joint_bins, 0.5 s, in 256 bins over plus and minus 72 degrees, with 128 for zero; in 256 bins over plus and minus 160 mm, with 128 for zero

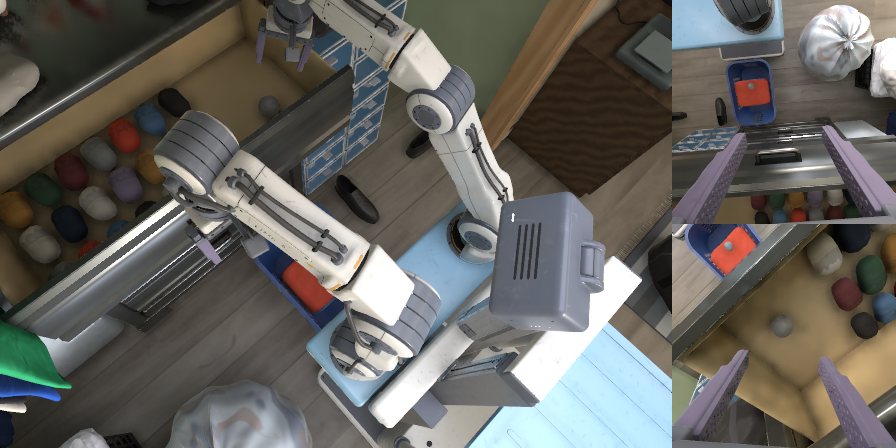R joints -13 30 47 0 87 59, 805 -60 1367, 26 6 -96, 69 69 23, 74. L joints 17 -7 73 0 115 -17, 512 255 1481, 0 0 -100, 0 100 0, 80. Torso joints 839. Camera 259 320 2121, 25 -27 -93, -68 -73 3

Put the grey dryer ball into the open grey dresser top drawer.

done
